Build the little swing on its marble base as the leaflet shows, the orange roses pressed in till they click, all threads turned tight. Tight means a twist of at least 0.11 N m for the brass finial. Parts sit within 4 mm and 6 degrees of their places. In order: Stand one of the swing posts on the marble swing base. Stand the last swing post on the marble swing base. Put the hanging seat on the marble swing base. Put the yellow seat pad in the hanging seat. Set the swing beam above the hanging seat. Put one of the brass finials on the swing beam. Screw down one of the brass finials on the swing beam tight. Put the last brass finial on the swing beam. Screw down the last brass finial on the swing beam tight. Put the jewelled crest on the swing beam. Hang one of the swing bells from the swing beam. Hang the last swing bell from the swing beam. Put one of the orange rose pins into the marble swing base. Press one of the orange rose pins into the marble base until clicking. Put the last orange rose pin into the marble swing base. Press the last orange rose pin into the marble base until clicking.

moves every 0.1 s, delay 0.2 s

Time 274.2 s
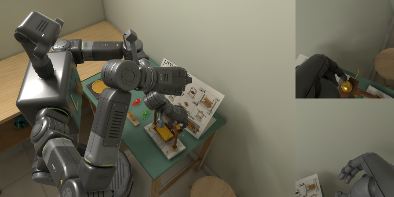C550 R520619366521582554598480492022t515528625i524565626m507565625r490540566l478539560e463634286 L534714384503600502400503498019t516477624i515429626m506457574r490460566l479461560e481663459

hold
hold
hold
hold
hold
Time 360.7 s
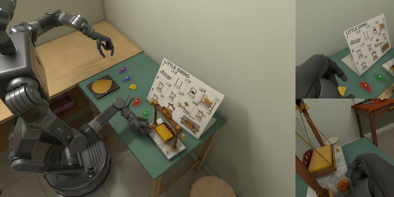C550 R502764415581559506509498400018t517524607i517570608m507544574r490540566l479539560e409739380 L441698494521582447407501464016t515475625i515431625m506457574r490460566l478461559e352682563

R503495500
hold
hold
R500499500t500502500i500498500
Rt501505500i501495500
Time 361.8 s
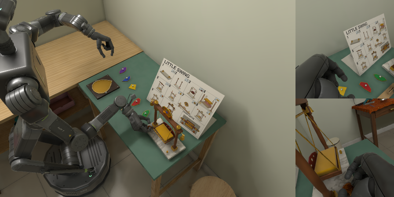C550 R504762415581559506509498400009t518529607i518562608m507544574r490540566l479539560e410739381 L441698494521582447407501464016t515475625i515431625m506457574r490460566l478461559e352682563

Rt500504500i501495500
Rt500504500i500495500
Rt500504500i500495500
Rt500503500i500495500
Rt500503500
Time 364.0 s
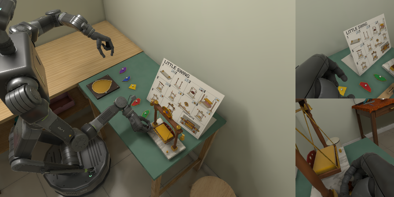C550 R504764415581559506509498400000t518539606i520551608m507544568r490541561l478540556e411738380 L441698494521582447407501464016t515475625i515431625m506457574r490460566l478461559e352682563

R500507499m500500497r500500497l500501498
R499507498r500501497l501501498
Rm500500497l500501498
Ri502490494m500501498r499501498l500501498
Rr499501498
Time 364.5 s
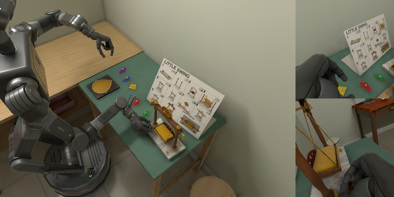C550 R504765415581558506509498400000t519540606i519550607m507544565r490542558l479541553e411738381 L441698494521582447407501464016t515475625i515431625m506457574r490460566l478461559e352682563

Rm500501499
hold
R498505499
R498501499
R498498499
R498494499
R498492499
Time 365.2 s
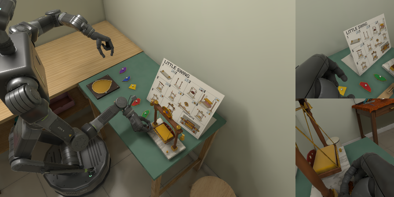C550 R504765415580559506509498400000t519540606i520550607m507545563r490543556l478542551e411738381 L441698494521582447407501464016t515475625i515431625m506457574r490460566l478461559e352682563

R498492499
R499496499
hold
hold
R495493500t501510494i502492494
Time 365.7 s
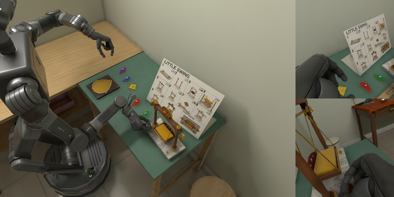C550 R504762415580559506509498400000t519540606i520550607m507545563r490543556l478542551e410738380 L441698494521582447407501464016t515475625i515431625m506457574r490460566l478461559e352682563

R488487500500499500500t500501498i500501498m500500502r500500503l501498502
R480484503500498500500t499490501i498514501m499499508r501497505l501496504
R474484508500496500500t499485501i498519501m499499509r500498509l501498507e490503492
R468490518500493500500l500499506e487504494
R464498525500491501500t499492501m500499504r500500504l500501503e483506497
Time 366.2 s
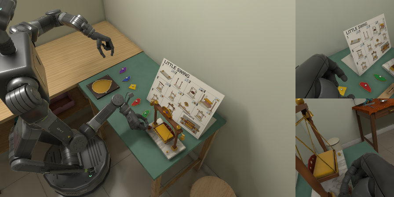C550 R497757416580559508511498401000t518536606i519557607m506544568r490541560l479539554e407740378 L442698494521582447407501464016t515475625i515431625m506457574r490460566l478461559e352682563

R461503530500489501500t499497500m500500503r500500502l500500502e481506501
R461504532500488501500t500499500e481505501
R461505534500488501500e482505502
R461505533500488502500i500499500e483504504
R460505533500488502500e483504504
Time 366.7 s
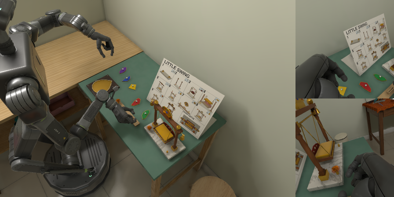C550 R478757431576561522529498404017t517525607i517569608m506544574r490540566l478539560e397743377 L441698494521582447407501464016t515475625i515431625m506457574r490460566l478461559e352682563

R461505532500488501500
R464505530500488501500
R468504527500489501500
R472504524500491501500
R476504521500492501500e493501505
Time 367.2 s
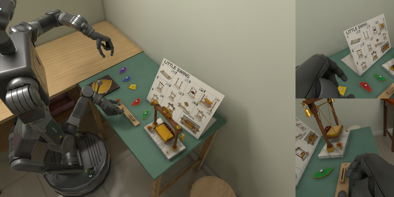C550 R457760449568563538549498413017t517525607i517569608m506544575r490540566l478539560e389744380 L441698494521582447407501464016t515475625i515431625m506457574r490460566l478461559e352682563

R480503517500493501500e496500504
R483502514500494501500e496500504
R487501511500496501500e496500504
R491501508500497501500
R495500504
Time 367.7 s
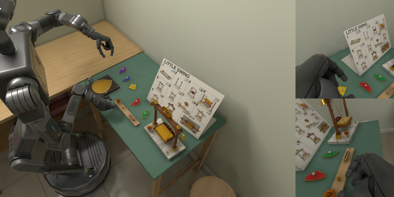C550 R445762459562564546560499420017t517525607i517569608m506544575r490540566l478539560e386745382 L441698494521582447407501464016t515475625i515431625m506457574r490460566l478461559e353682563

hold
hold
hold
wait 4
R507505502501500500500
R512510506
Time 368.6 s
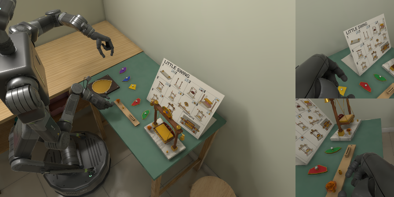C550 R443762461561564547562499421017t517525607i517569608m506544575r490540566l478539560e385745383 L441698494521582447407501464016t515475625i515431625m506457574r490460566l478461559e353682563

R516514509
R516515510
R515514509
R513512508
R509509506
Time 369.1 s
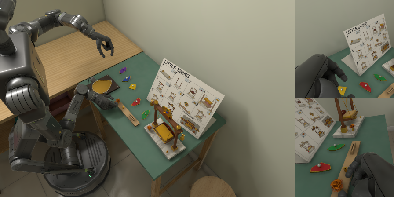C550 R449768465561564547562500421016t517525607i517569608m506544575r490540566l478539560e388744387 L441698494521582447407501464016t515475625i515431625m506457574r490460566l478461559e353682563

R506505504
R503502501
hold
R500500499
hold
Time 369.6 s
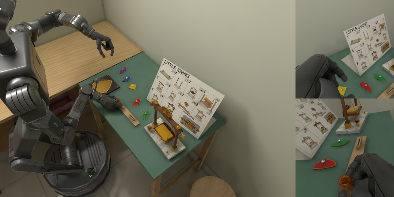C550 R453772468561564547562500421016t517525607i517569608m506544575r490540566l478539560e390744389 L441698494521582447407501464016t515475625i515431625m506457574r490460566l478461559e353682563

Rt500503500i500497500
R499499499t500505500i500495500
R498500499500500501500
R499500499i500495500
Rt500502500i500495500
Ri500495500
Rt500502500i500495500
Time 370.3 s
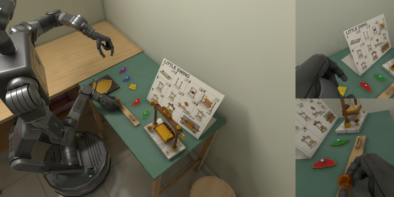C550 R452772468560565547562500421009t517530607i518563608m506544574r490540566l478539560e389744389 L441698494521582447407501464016t515475625i515431625m506457574r490460566l478461559e353682563

Rt500503500i501495500
Rt500504500i500500499
Ri500501499
Rt500503499
Rt500503499
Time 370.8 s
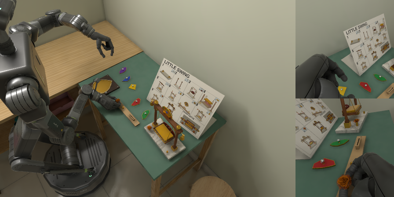C550 R452772467560565547562500421003t517534607i518559608m506544574r490540566l478539560e389744389 L441698494521582447407501464016t515475625i515431625m506457574r490460566l478461559e353682563

hold
Rt500503500
hold
Rt500499499i500498499m500500499r500500499l501500499
Rm500500497r500500498l501500498
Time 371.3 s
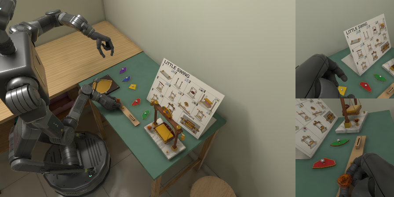C550 R452772468560565547562500421000t517537606i518560608m506544575r490540566l478539560e389744389 L441698494521582447407501464016t515475625i515431625m506457574r490460566l478461559e353682563

Rr500500497
Rm500500497r500500497l500500498
Rm500500497l500501498
Rr500501498
hold
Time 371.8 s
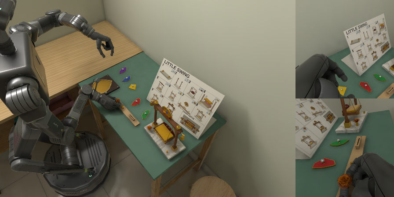C550 R452772468560565547562500421001t517535605i518559607m506544569r490541562l479540556e389744389 L441698494521582447407501464016t515475625i515431625m506457574r490460566l478461559e353682563

hold
R499499500
hold
hold
hold
R500498499
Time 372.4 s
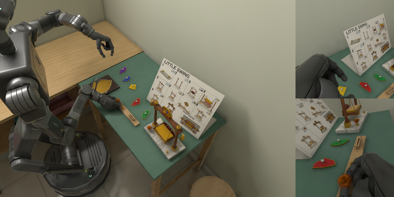C550 R452772468560565547562500421002t517536605i518560607m506544569r490541562l479540556e389744389 L441698494521582447407501464016t515475625i515431625m506457574r490460566l478461559e353682563

R500497499
R500496499
R500495499
R500493499
R499491498e504500498
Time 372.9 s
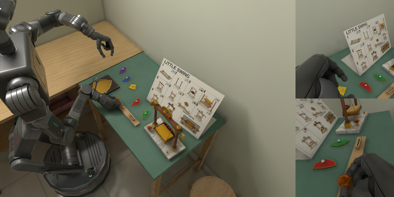C550 R452771468560565547562500421002t517535605i518560607m506544569r490541562l479540556e389744389 L441698494521582447407501464016t515475625i515431625m506457574r490460566l478461559e352682563

R498490497
R495489495t500501500
R490488491
R485488488
R485489488
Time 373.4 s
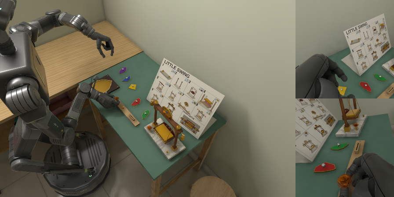C550 R450766466560565547562500421001t517536606i518559607m506544569r490541562l479540556e389744387 L441698494521582447407501464016t515475625i515431625m506457574r490460566l478461559e353682563

R486490489
R489492490
R492494493
hold
R500499498
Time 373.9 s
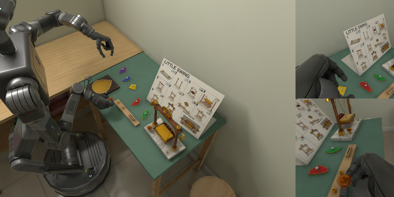C550 R443761460560565547562500421001t517536606i518559607m506544569r490541562l479540556e385745382 L441698494521582447407501464016t515475625i515431625m506457574r490460566l478461559e353682563

hold
hold
R500491499
R500482499
R500474500e505499504
R500468500e507499507
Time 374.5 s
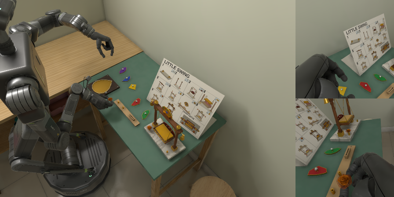C550 R443757460560565547562500421001t517536606i518559607m506544569r490541562l479540556e385745382 L441698494521582447407501464016t515475625i515431625m506457574r490460566l478461559e353682563

R501460500e507499511
R501456499e507499515
R500454499e503499519
R500457499
R500461499e516496519
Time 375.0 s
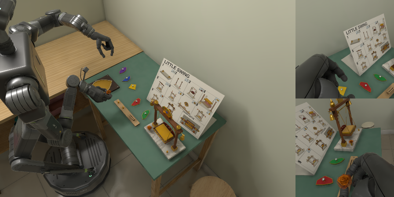C550 R442737460560565547562500421001t517536606i518559607m506544569r490541562l479540556e388744389 L441698494521582447407501464016t515475625i515431625m506457574r490460566l478461559e352682563

R501466499e525494516
R501471499e515495516
R501476499e499498517
R500481499e494499515
R500486499e495499511
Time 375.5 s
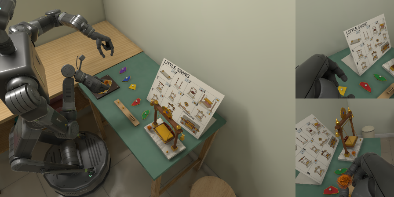C550 R443720460560565547562500421001t517536606i518559607m506544569r490541562l479540556e394741399 L441698494521582447407501464016t515475625i515431625m506457574r490460566l478461559e353682563

R500492499e497499505
Re498500501
hold
hold
hold
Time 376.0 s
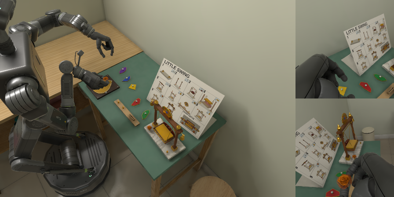C550 R442716460560565547562500421001t517536606i518559607m506544569r490541562l479540556e392741402 L441698494521582447407501464016t515475625i515431625m506457574r490460566l478461559e353682563

B501494500
B504484500
R502500496501500500500 B508472500
B510462500
B513452500
B515445500
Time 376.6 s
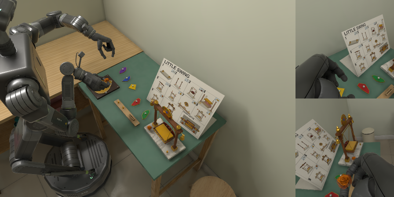C550 R447716453560564547562500421001t517536606i518559607m506544569r490541562l479540556e399741392 L446698488521582447407501464016t515475625i515431625m506457574r490460566l478461559e361682553

B516441500
B516439500
B516439500
B516439500
Ri500499500 B515443500
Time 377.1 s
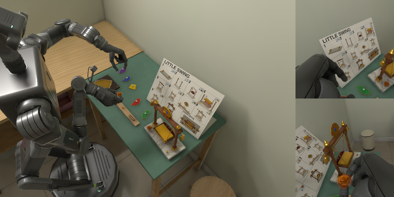C550 R470716424560564548562501421001t517536606i518559607m506544569r490541562l479540556e419741367 L469698459521582447407501464016t515475625i515431625m506457574r490460566l478461559e380682527

B513448500
B512456500
B509465500
B507476500
B503487500
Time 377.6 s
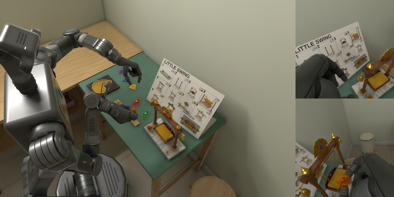C550 R486716403560564548562501421001t517536606i518559607m506544569r490541562l479540556e436741345 L485698438521583447407501464016t515475625i515431625m506457574r490460566l478461559e396682506

hold
hold
hold
hold
hold
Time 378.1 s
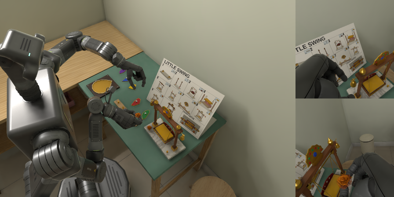C550 R488716401560564548562500421001t517536606i518559607m506544569r490541562l479540556e438741343 L487698435521582447407501464016t515475625i515431625m506457574r490460566l478461559e398682503

hold
hold
hold
hold
R506501493500499500500e508500492
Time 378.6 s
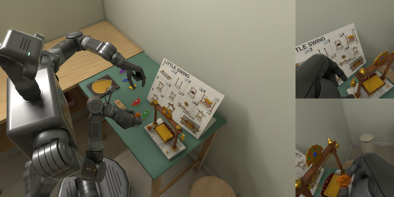C550 R489716400560564548562501421001t517536606i518559607m506544569r490541562l479540556e438741342 L487698435521582447407501464016t515475625i515431625m506457574r490460566l478461559e398682503

R514502486500497500500e516501482
R521502479500496500500e512502477
R526501475500495501500e500504477
R531500470500494501500e501503471
R535503466499493500500
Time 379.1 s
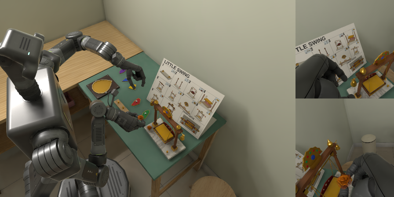C550 R497717393557565551566501425001t517536606i518559607m506544569r490541562l479540556e442742333 L487698435521582447407501464016t515475625i515431625m506457574r490460566l478461559e399682503

R536513466499493500500
R533525468500494500500
R526537474500495500500
R519544481500497500500
R512547487500498500500
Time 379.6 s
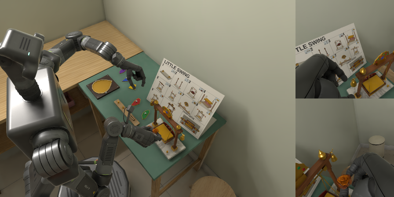C550 R514727377550565556574500433001t517536606i518559607m506544569r490541562l479540556e443742309 L487698435521582447407501464016t515475625i515431625m506457574r490460566l478461559e398682503

R507545492
R505542495500499500500
R503537496
R502530497
R502525498
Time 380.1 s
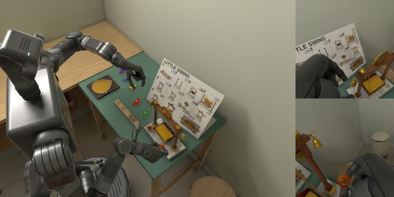C550 R518748373549565558576500435001t517536606i518559607m506544569r490541562l479540556e436740297 L487698435521582447407501464016t515475625i515431625m506457574r490460566l478461559e398682503

R501519498
R501514499
R501507499
hold
hold
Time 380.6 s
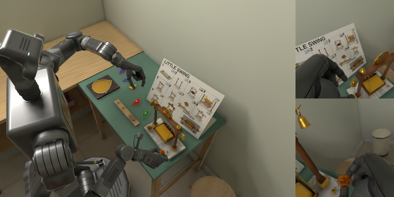C550 R519759372549565558576500435001t517536606i518559607m506544569r490541562l479540556e434740296 L487698435521582447407501464016t515475625i515431625m506457574r490460566l478461559e398682503

hold
R504503505
R509506510
R512509513
R513511514
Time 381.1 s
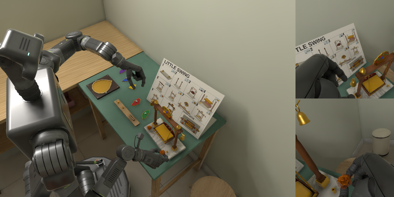C550 R520760374549565558576500435001t517536606i518559607m506544569r490541562l479540556e435740298 L487698435521582447407501464016t515475625i515431625m506457574r490460566l478461559e398682503

R512511513
R510510510499499500500
R507508507
R505505504500500500500
R502503502
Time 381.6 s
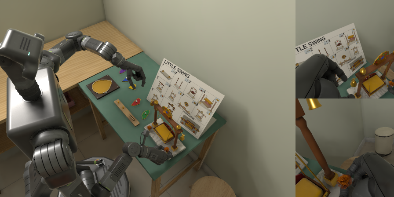C550 R526766381548566558577500436001t517536606i518559607m506544569r490541562l479540556e439741305 L487698435521582447407501464016t515475625i515431625m506457574r490460566l478461559e398682503

L500499499
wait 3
R501500498
hold
R500501498
hold
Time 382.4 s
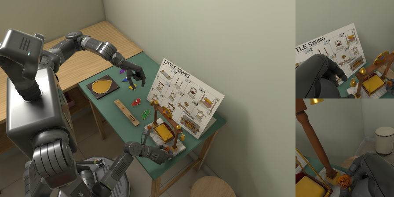C550 R527767381549566558576500435001t517536606i518559607m506544569r490541562l479540556e439742305 L487698435521582447407501464016t515475625i515431625m506457574r490460566l478461559e398682503

hold
hold
R500500500
R500501500
R500501500
R500501499
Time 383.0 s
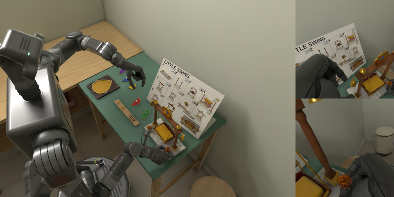C550 R526768381549566558576500435001t517536606i518559607m506544569r490541562l479540556e439742305 L487698435521582447407501464016t515475625i515431625m506457574r490460566l478461559e398682503

R500501499
R500501499
hold
R500501500
hold
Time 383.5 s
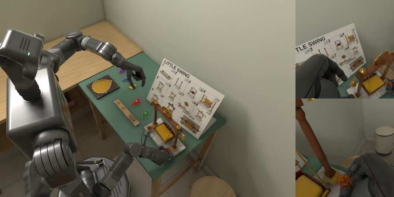C550 R526768381549566558576500435001t517536606i518559607m506544569r490541562l479540556e439742305 L487698435521582447407501464016t515475625i515431625m506457574r490460566l478461559e398682503

hold
R501499499501500500500i500498499
hold
R500499499
hold
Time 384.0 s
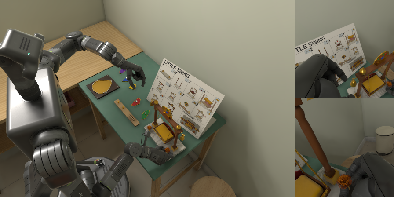C550 R527769381549565558576501436001t517536606i518559607m506544569r490541562l479540556e439742305 L487698435521582447407501464016t515475625i515431625m506457574r490460566l478461559e398682503

R499500500
R500501500
R500502500
hold
R500501500
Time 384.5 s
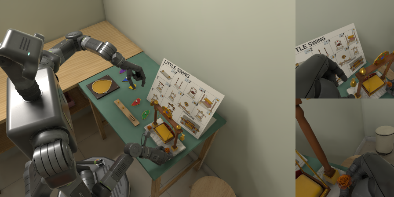C550 R527769381549565558576501435001t517536606i518559607m506544569r490541562l479540556e439742305 L487698435521582447407501464016t515475625i515431625m506457574r490460566l478461559e398682503

R500501499i500499500
hold
hold
hold
hold
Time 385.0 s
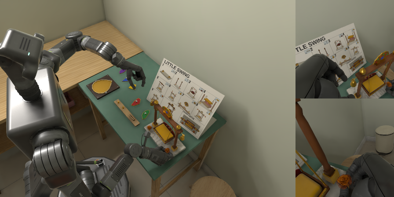C550 R527770381549565558576501435001t517536606i518559608m506544569r490541562l479540556e438742305 L487698435521582447407501464016t515475625i515431625m506457574r490460566l478461559e398682503

Ri500500499
Rt500499500i500501500
Rt500498500i500502500
Rt500497500i500503500
Rt500496501i499504500
Rt500491500i499508500m500500502r500500502l500500501
Rt500491501i499508500m500500504r500499503l500500502
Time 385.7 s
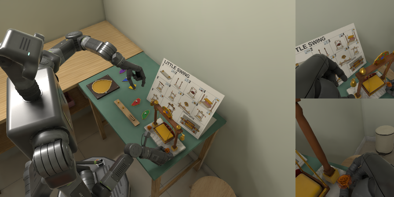C550 R527770381549565558576501436004t517534606i518561607m506544569r490541562l479540556e438742305 L487698435521582447407501464016t515475625i515431625m506457574r490460566l478461559e398682503

hold
Rm500500503r500500502
Rt500499500r500500502l500499501
hold
R500498499
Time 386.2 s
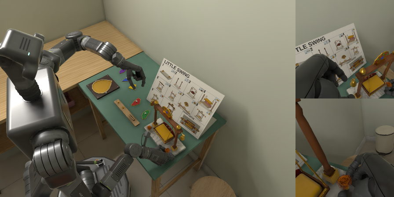C550 R527770381549565558576501435018t517524607i517570607m506544574r490540566l478540558e438742305 L487698435521582447407501464016t515475625i515431625m506457574r490460566l478461559e398682503

R499496498l501500501
R498494497
R497492497
R499490498
R501489500
R502490502
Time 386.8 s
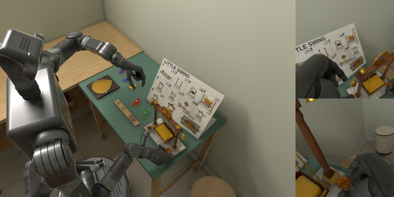C550 R526767380548565558576501435018t517524606i517570607m506544574r490540566l479539559e438741304 L487698435521582447407501464016t515475625i515431625m506457574r490460566l478461559e398682503

R502492502
R502494502
R502495502
R502497501
hold
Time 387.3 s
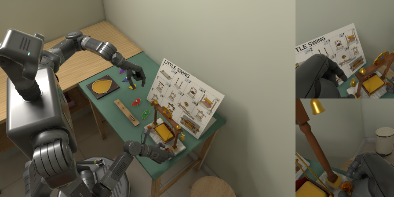C550 R527763381549565558576501435018t517524606i517570607m506544574r490540566l479539559e440741305 L487698435521582447407501464016t515475625i515431625m506457574r490460566l478461559e398682503

hold
Rt500503500i500498500
Rt500505500i500495500
hold
Ri500495500
Ri500495500
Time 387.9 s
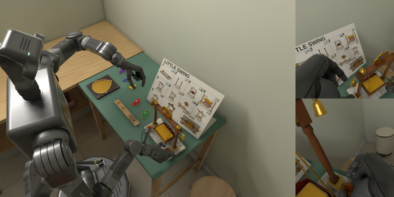C550 R527763381549565558576501435013t517527607i517567608m506544574r490540566l479539559e440741305 L487698435521582447407501464016t515475625i515431625m506457574r490460566l478461559e398682503

Rt500501500i500495500
Rt500502500i500495500
Rt501503500i501495500
Rt501504500i501495500
Rt500504500i500495500
